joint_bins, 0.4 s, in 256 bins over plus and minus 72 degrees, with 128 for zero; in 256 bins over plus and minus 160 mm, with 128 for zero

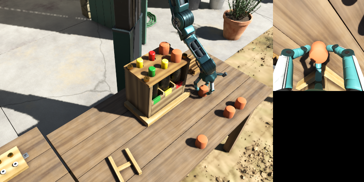R joints 32 20 38 40 -76 57, 402 -116 42, 1 0 -100, -25 -97 -1, 52, tips 0 -34 153, 30 17 153, -30 17 153. Torso joints 833. Base. Camera 342 -1176 1037, -23 66 -72, 94 33 0

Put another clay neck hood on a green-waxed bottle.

128 127 130 128 127 129 58 128 137 125 116 122 124 140 122 123 128 128 128 128
